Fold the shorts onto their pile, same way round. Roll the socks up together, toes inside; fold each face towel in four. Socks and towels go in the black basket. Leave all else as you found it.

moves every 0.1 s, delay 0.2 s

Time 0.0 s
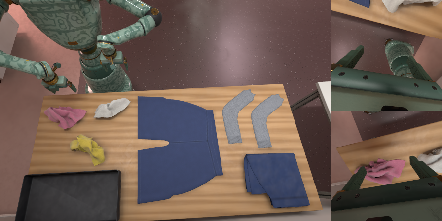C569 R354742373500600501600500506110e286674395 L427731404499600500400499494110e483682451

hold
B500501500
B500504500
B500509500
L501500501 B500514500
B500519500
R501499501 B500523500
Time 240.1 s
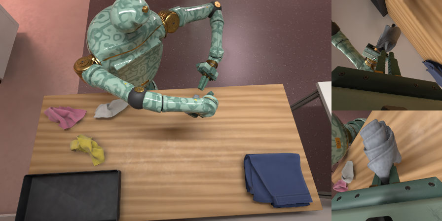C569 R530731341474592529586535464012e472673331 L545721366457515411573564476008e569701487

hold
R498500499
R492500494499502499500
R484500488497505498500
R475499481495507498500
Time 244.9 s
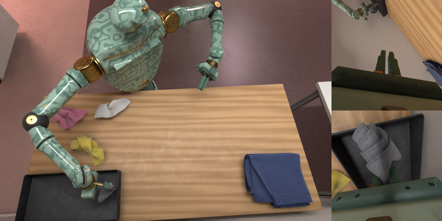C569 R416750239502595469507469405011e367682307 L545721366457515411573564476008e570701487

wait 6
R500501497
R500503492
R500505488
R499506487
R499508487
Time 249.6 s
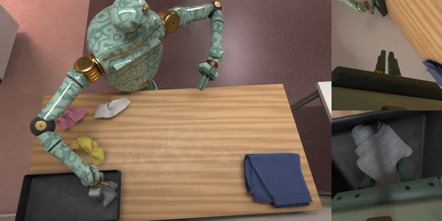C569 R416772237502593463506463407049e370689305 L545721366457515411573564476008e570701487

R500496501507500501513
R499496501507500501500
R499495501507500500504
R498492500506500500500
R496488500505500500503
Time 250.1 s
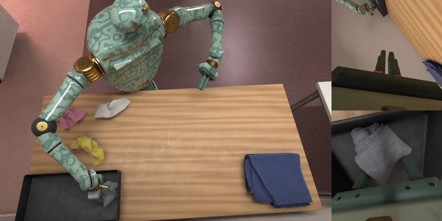C569 R416770237501596472506472404075e373688304 L545721366457515411573564476008e570701487

R494485501505500500500
R492484501505500500503
R492484501505500501500
R492485501504500501500
R492485500
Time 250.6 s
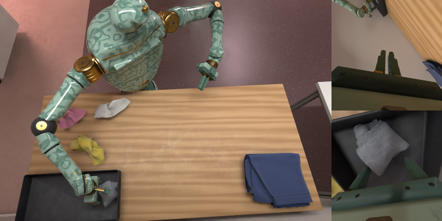C569 R413764237502598482506482402085e373686303 L545721366457515411573564476008e569701487

R491486500
R491486501
R491487501
R492489500
R495493501
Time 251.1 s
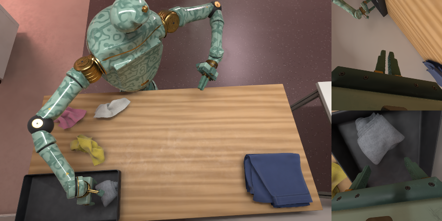C569 R409756237501599486507486401085e371684305 L545721366457515411573564476008e569701487

hold
R499499501
hold
hold
R498502501501500500494
R496504502502500500483
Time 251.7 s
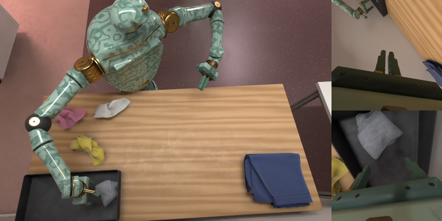C569 R407753237501599486507486401085e369683306 L545721366457515411573564476008e570701487

R494507504503500500500
R493509504504500500489
R493510504504500500500
R494510505503500500489
R494510504503500501500
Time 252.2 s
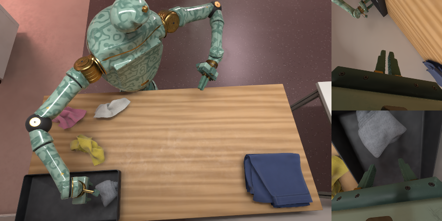C569 R404756239501599490507490401057e369684306 L545721366457515411573564476008e570701487

R494510504504500501489
R495510504504500500500
R496510503503500500494
R498511502503500500500
R499511502502500500500
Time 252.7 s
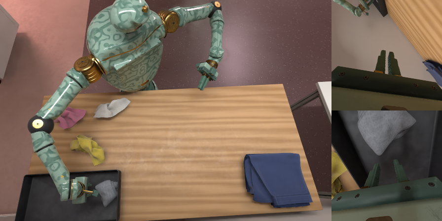C569 R402761241500600497507497400035e370685305 L545721366457515411573564476008e570701487

R499513502
R498514501500500500497
R499514501
R499513501
R499510501
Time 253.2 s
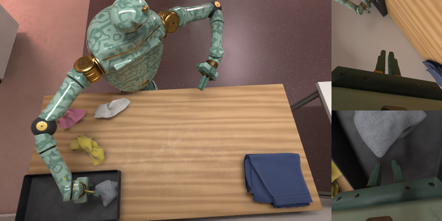C569 R401768241500600500507500400026e373688304 L545721366457515411573564476008e570701487

R500507501
R503503500
R506501501500500500497
R511500501500500500497e507497496
R514500501
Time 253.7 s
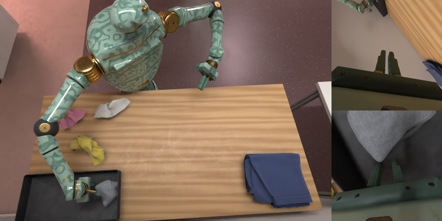C569 R401773242500600500507500400026e374690303 L545721366457515411573564476008e570701487

R514499501
R512500501
R512500501
R512499501
R512499501
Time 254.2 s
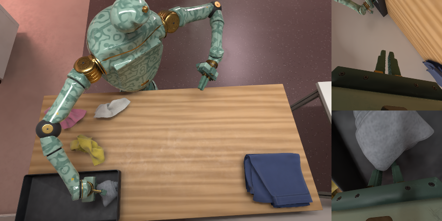C569 R407774242500600500507500400023e377689302 L545721366457515411573564476008e570701487

R512499501
R510500501
R506500501
hold
R501499500
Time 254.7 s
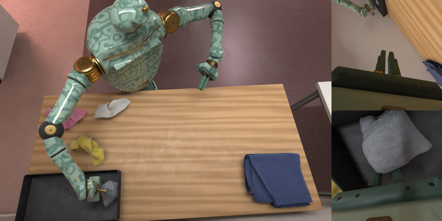C569 R414774243500600500507500400023e381689300 L545721366457515411573564476008e570701487

hold
hold
hold
hold
R495498500
R491496500500500500503
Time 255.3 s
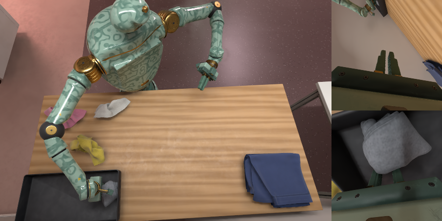C569 R414774243500600500507500400023e381689300 L545721366457515411573564476008e570701487

R493490500
R497484499
R500479497
R500477496500500500504
R500480495500498500500
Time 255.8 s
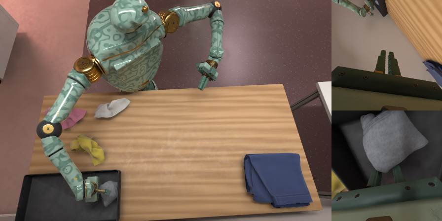C569 R412770242500600500507500400026e379687301 L545721366457515411573564476008e570701487

R500485494499496501500
R502489494497491501500
R504491493496487501500
R506492493496485501500
R508493492496485501503
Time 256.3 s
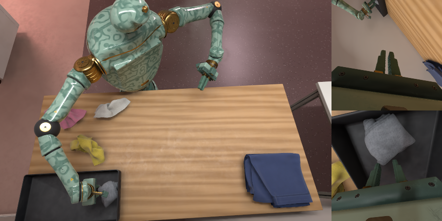C569 R412760239500600498514498401030e378684301 L545721366457515411573564476008e570701487

R511493492496485501500
R513494492496485501504
R514495491496486501500
R515496491496486501500
R517496490496485502500
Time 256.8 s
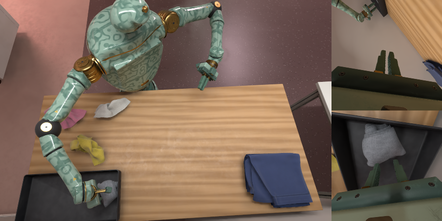C569 R417757235500600490541491409034e381683300 L545721366457515411573564476008e570701487

R517497490496485502500
R515498492497488501500
R510499495498492500500
R505499497
hold
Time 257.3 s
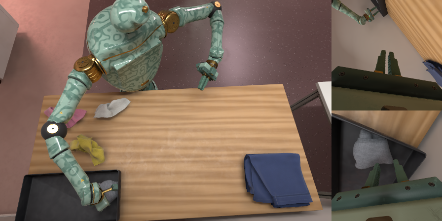C569 R426755230500599484563487423034e388683298 L545721366457515411573564476008e570701487

hold
hold
R500506499
R500513497
R499521496
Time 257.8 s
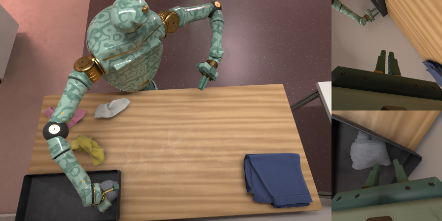C569 R427755229501599483565486425034e389683298 L545721366457515411573564476008e570701487

R499525495
R499528497
R500527498
R499521499499500500500
R500514500
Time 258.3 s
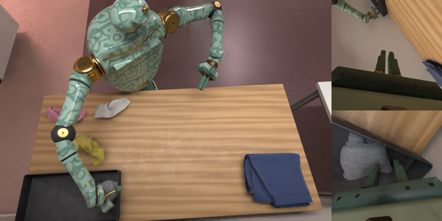C569 R427768227501599483565487425034e393689297 L545721366457515411573564476008e570701487

R499508501
R499508500
hold
hold
hold
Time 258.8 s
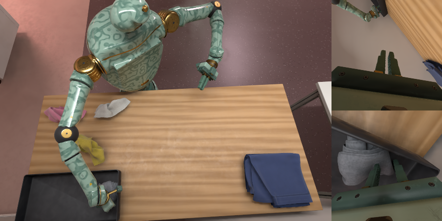C569 R427772227501599483565486425034e395692297 L545721366457515411573564476008e570701487

R499506501501500501495
R499504501503500503488
R498504501503500504500
R498504502503500504490
R498504503503500504490
R498503502503501504496
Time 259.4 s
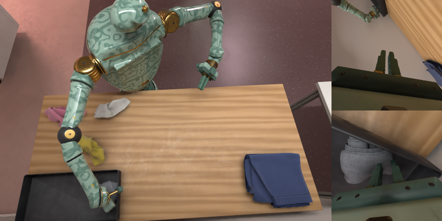C569 R427772228496599487565493425013e398693296 L545721366457515411573564476008e570701487

R498503503
R498503503501500500495
hold
hold
hold
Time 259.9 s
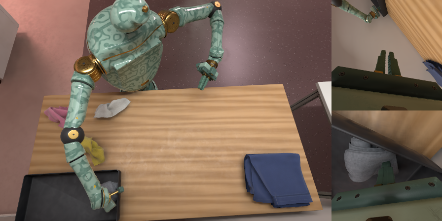C569 R426772229492599491565498424000e401693296 L545721366457515411573564476008e570701487

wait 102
R500498500
R500493499500500501519
R499491499
R499490498500500500536
R498492498
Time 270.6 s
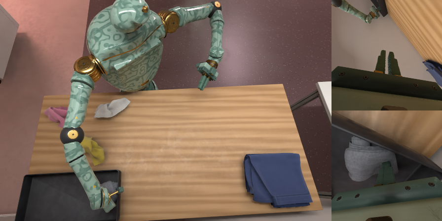C569 R426771229492599491565498424000e401692296 L545721366457515411573564476008e570701487

R499494497
hold
hold
hold
hold
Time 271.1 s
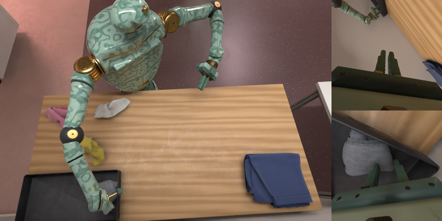C569 R425768227492599491565498424036e402691296 L545721366457515411573564476008e570701487

R497500501 B500500502
R494499501500501500500 B500500504
R492499501 B500500505
R489499501500502500500 B500500507
R486500501500502500500 B500499510
R483499502500502500500 B499499512
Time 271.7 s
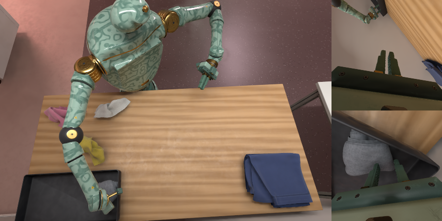C569 R425768227492599491565498424036e401691295 L545721367458515411573564476008e569701488

R480499503500503500500 B499500514
R478499503500504500500 B500500515
R477500503500504500500 B500499517
R474501503500504500500 B499499519
R471500504500504500500e480494504 B499500521
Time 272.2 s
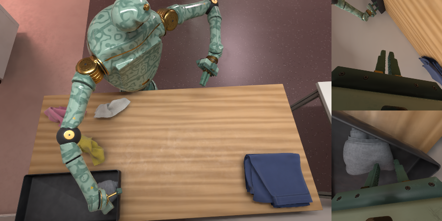C569 R425767227492599491565498424036e399690294 L548721372462515409574564480008e566701494

R470498504500504500500 B499500521
R470499504500504500500 B500499522
R468501504500505500500 B500499523
R467501504500505500500 B499499524
R467499505500505500500 B499499524
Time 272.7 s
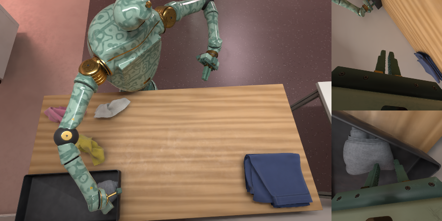C569 R425767227492599490565498424036e398688293 L552721381470515406575564486008e560701503

R466498505500505500500 B499499525
R466500504501505500500 B499500525
R467500504501505500500 B499500524
R469499504500505500500 B500499523
R469500504500504500500 B500499523
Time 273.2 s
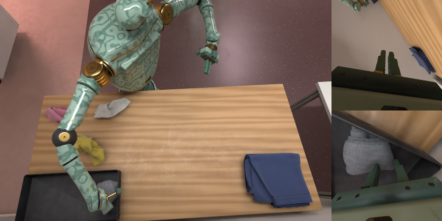C569 R424768227492599491565498424036e397687293 L555721391478515404576564493008e552701513

R470500503500504500500 B499499522
R472499504500504500500 B499499521
R473499503500504500500 B500500519
R476501503500504500500 B500500517
R479500503500503501500 B499499516
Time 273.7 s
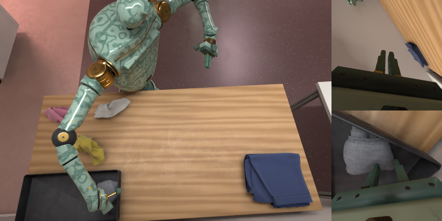C569 R424767227492599491565498424036e396688292 L557721400486515402577564499008e544701522

R480499502500503500500 B499499515
R482500501500503500500 B500500512
R486500502 B500500510
R490500502500501500500 B500500508
R492499501500501500500 B500500506
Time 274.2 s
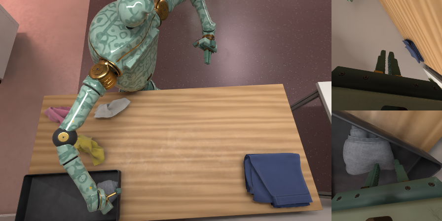C569 R424768227492599491565498424036e396689293 L558721407492515402577564503008e538701528

R494499500500501500500 B500500504
R498500500
hold
hold
hold
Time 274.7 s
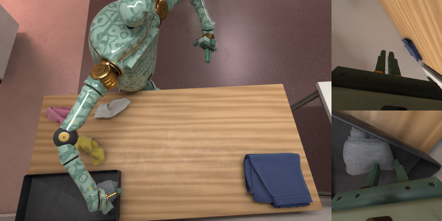C569 R424768227492599491565498424036e396690293 L558721408493515401577564505008e536701530

R500500499502500501500
R501500498504500502500
R503500496506501504500
R503501496507501505500
R503502497508501505500
R501503498508501505500
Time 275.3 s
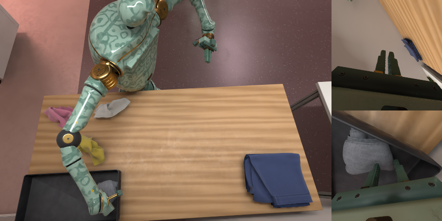C569 R425768226489599496565504424036e402689291 L558721408493515401577564505008e536701530

R500503499508500506500
R500504501507500505500
R501507501504500503500
R500509500
R499509500
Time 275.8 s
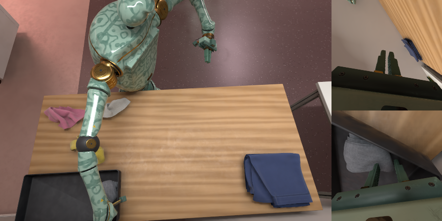C569 R426770226480597511563521425036e421693287 L558721408493515401577564505008e536701530

R499507500
hold
hold
R500502500500500500494
hold
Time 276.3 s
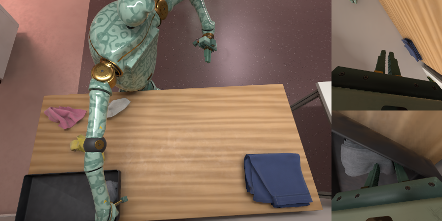C569 R426773226479597512562523425037e425697287 L558721409493515401577564505008e536701530

hold
R500501499500500500497
R500501499500500500490
hold
R500502500499500499503
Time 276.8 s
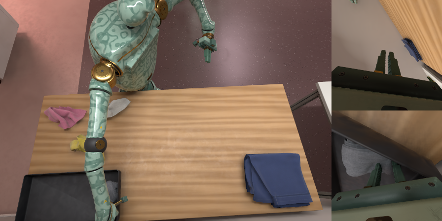C569 R426773226479597512562523425028e426697287 L558721409493515401577564505008e536701530

hold
R500501500500500500491
R500501500500500500490
R500501500500500500495
R500501500500500500503
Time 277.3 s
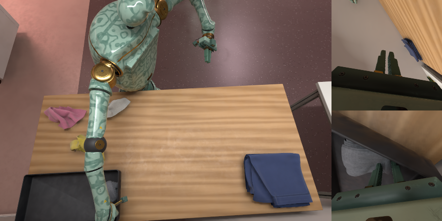C569 R426773226479597512562523425022e426697287 L558721409493515401577564505008e536701530

R500502500
hold
hold
R499501500500500499492
hold
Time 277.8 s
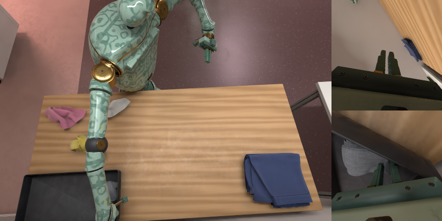C569 R426773226479597512562523425018e426698287 L558721409493515401577564505008e536701530

hold
hold
R500501500499500500497
hold
hold
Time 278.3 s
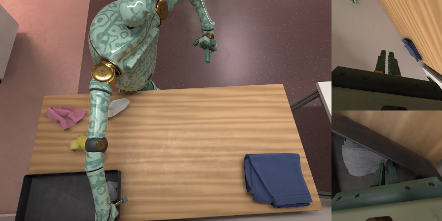C569 R426773226479597512563523425006e426698287 L558721409493515401577564505008e536701530

R499502500
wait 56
R498496501
R497490503
R495483506
R494479508
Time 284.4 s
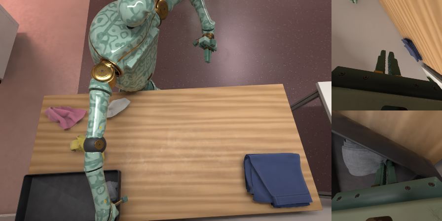C569 R426773226479597512563522425006e424696287 L558721408493515401577564505008e536701530

R495479508498501496500e462489507
R496480506495501493500
R495481505494500492500
R497482507494500491500
R497482507494500491500
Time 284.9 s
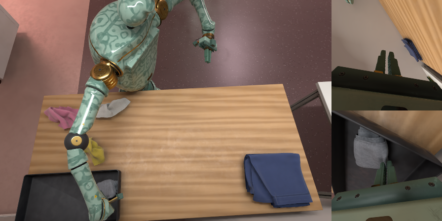C569 R424763229484598508563516424005e406689289 L558721408493515401577564505008e536701530

R497482506494500492500
R497481506494500494500
R497479506493500496500
R497477506493500497500
R497476506493501499500
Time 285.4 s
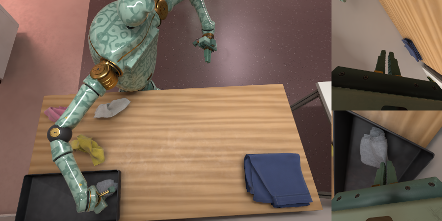C569 R422753232498600496564498423005e388690298 L558721408493515401577564505008e536701530

R498476506493500500500e487505511
R498476505493500500500e488505510
R498480504495500499500
R499486503497500500500
R500493502498500500500
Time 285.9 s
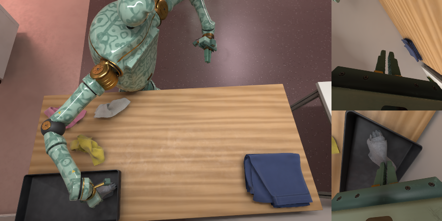C569 R421742235501599484564487424005e379693304 L558721408493515401577564505008e536701530

hold
hold
hold
hold
hold
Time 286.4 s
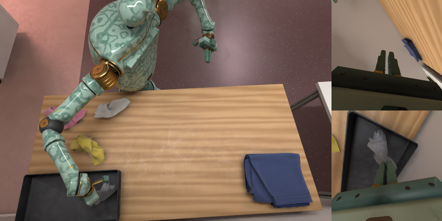C569 R421736236502598479564483425005e377693306 L558721408493515401577564505008e536701530

R499501500
hold
R500500500
hold
hold
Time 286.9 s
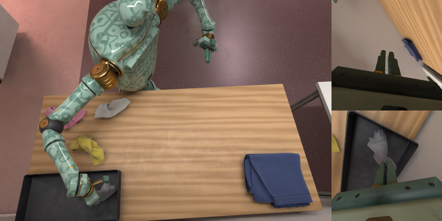C569 R420737236502598479564483425005e377693306 L558721408493515401577564505008e536701530

hold
R501493501499499499500
R503486501498499497500
R505480502496498495500
R506476503495497494500
R507473504495497493500e494504505
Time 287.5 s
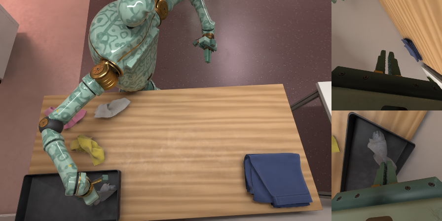C569 R421733236505597477564480426005e377693306 L558721408493515401577564505008e536701530

R507473504495497493500e497505504
R507473504495497493500e497504503
R507473504495497494500e498502502
R507473504496497494500
R507474504496497494500
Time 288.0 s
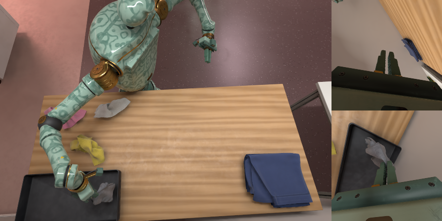C569 R425719238518593469565465433005e374694309 L558721408493515401577564505008e536701530

R507474505496497493495
R507473506497497493500
R507473505497497494500
R507473505497497494500e502500497
R507473506497497494500e503502497
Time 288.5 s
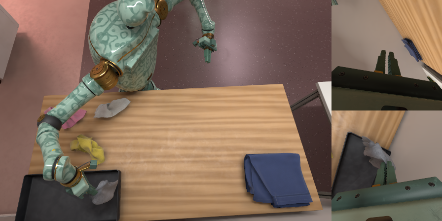C569 R429705241531588464564453439004e373694309 L558721408493515401577564505008e536701530

R507473506496497494500
R507473506496497494500
R507474506497497494500
R505480505498498495500
R503486503498499496500
